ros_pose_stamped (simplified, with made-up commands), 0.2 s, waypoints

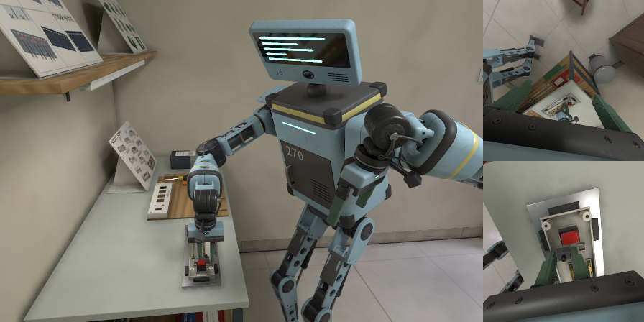R 504 7 42, 0 0 -100, 91 -41 0, 26. L 341 401 362, 4 -25 -97, 98 18 0, 110. Base. Camera 881 819 715, -49 -79 -35, -85 52 2
right_pose: {position: {x: 0.5044, y: 0.0069, z: 0.0423}, orientation: {x: 0.838, y: 0.545, z: 0.000, w: 0.002}}
right_gripper: {position: 0.0258}
left_pose: {position: {x: 0.3406, y: 0.4012, z: 0.3624}, orientation: {x: 0.633, y: 0.764, z: -0.081, w: 0.097}}
left_gripper: {position: 0.1100}
base: {forward: 0.0000, left: 0.0000, turn_left: 0.000}

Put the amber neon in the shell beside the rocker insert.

right_pose: {position: {x: 0.4920, y: -0.0324, z: 0.0823}, orientation: {x: 0.839, y: 0.544, z: 0.002, w: 0.001}}
right_gripper: {position: 0.0138}
left_pose: {position: {x: 0.3411, y: 0.4012, z: 0.3622}, orientation: {x: 0.628, y: 0.768, z: -0.081, w: 0.094}}
base: {forward: 0.0000, left: 0.0004, turn_left: 0.000}
